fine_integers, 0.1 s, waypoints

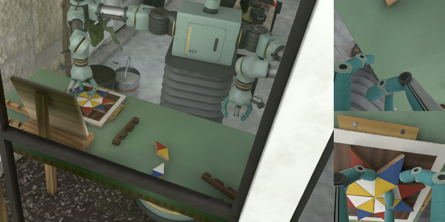R 294 -481 29, -1 3 -100, -85 53 2, 43, tips 0 -33 133, 25 14 132, -24 14 132. L 369 178 108, 0 0 -100, 100 -2 0, 54, tips 0 -29 102, 33 -19 146, -33 -19 146. Base. Camera 1629 25 989, -81 -8 -58, -18 98 12
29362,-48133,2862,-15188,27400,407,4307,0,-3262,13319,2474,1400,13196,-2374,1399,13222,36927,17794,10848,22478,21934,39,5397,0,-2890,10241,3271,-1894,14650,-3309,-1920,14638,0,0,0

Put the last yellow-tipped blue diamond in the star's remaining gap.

29409,-48177,2866,-15191,27405,417,4061,0,-3262,13418,2374,1400,13196,-2274,1399,13222,36904,17799,10866,22546,21980,-127,5411,0,-2830,10210,3366,-1886,14644,-3305,-1891,14632,-3,17,2
